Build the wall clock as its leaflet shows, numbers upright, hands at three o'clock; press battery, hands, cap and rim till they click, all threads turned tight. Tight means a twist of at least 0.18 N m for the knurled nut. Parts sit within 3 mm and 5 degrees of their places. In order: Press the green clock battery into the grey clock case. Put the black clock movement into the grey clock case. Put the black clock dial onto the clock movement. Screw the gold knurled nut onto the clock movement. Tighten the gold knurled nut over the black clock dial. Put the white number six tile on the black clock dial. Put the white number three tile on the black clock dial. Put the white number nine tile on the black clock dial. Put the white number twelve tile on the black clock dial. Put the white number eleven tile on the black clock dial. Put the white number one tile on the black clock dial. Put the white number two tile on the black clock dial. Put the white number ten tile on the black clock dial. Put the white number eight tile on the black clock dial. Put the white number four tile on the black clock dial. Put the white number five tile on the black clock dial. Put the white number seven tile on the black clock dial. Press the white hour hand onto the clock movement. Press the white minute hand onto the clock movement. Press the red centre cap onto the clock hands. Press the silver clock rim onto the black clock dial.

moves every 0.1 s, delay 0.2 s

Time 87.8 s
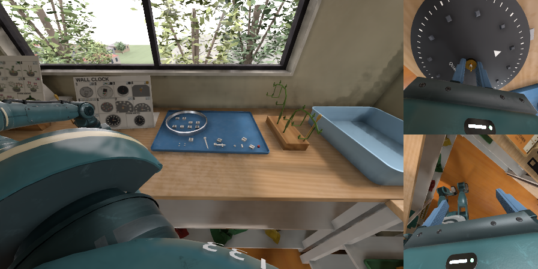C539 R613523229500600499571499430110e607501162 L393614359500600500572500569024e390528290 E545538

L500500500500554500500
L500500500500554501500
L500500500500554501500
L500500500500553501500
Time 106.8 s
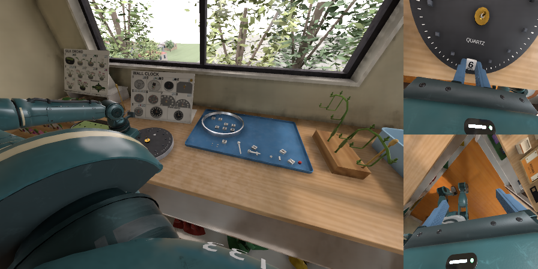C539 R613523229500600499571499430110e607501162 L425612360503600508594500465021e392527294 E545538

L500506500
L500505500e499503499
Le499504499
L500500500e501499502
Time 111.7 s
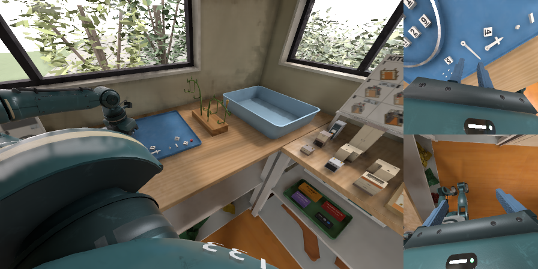C539 R613523229500600499571499430110e607501161 L425600360503600507594500465030e391525291 E545538

hold
L489500507502493501500
L476500515503487502500
L462500524504483502500
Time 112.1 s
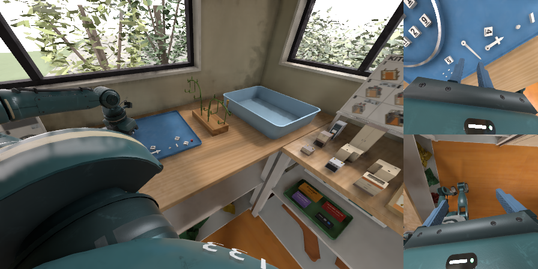C539 R613523229500600499571499430110e607501162 L425600361503600508594500466030e391525291 E545538

L453500530506481502500
L447499534507479502500
L445499535507478502500e502509512
L444500536508478501500
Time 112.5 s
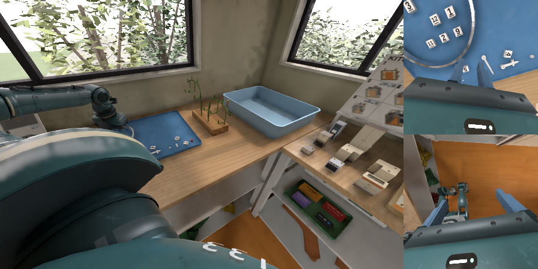C539 R613523229500600499571499430110e607501162 L407600371496599515600505492030e392525292 E545538

L443501536508478501500
L444504535508479501500
L448509534508481500500
L460520526508484500500
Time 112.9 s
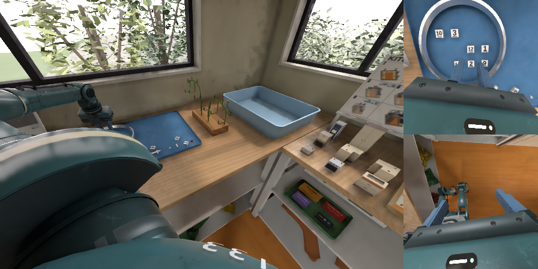C539 R613523229500600499571499430110e607501162 L383600386489597522597505525030e393529299 E545538

L474528517506487500500
L487526508504492500500
L496520503
L500511501
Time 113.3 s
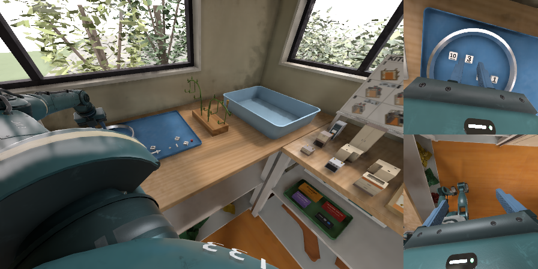C539 R613523229500600499571499430110e607501162 L368609396484594528589502546030e398536310 E545538

hold
hold
hold
hold
L500505499
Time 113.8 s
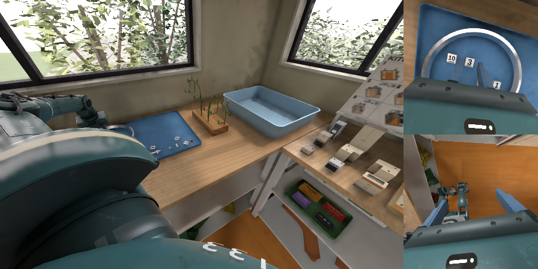C539 R613523229500600499571499430110e607501162 L368613397483594529588501547030e399537312 E545538

L500510499
L500513500
L500513500
L500510500
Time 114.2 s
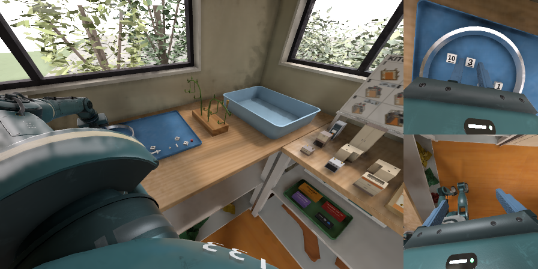C539 R613523229500600499571499430110e607501162 L368616396483594529588501547030e399538312 E545538

L500506500
L500503500
hold
hold
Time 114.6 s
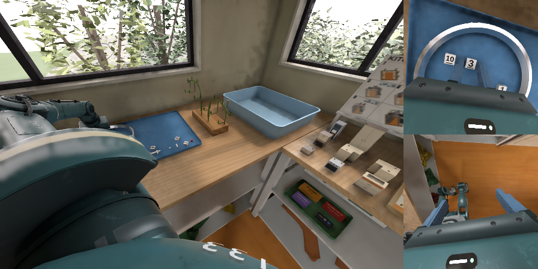C539 R613523229500600499571499430110e607501162 L368619396483594529588501547030e400539314 E545538

L500500500500500500480
hold
hold
hold
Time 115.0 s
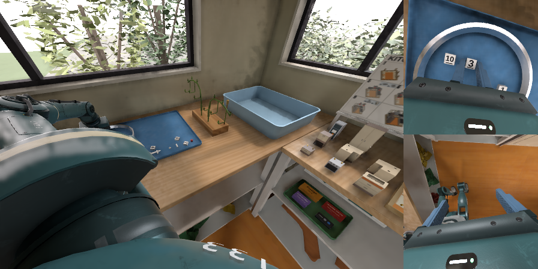C539 R613523229500600499571499430110e607501162 L368620396483594529588501547022e400539314 E545538

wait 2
L500488500
L501475500499501500500
L505462497497504500500
L512457493494507499500
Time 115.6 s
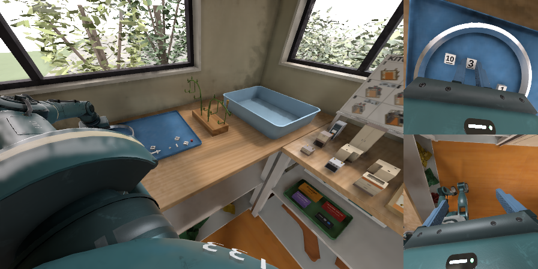C539 R613523229500600499571499430110e607501161 L368618396483594530588501547021e400538313 E545538

L526464485490511499500
L541478477489513498500
L550490472488514497500
L551498471487515496500e495497488
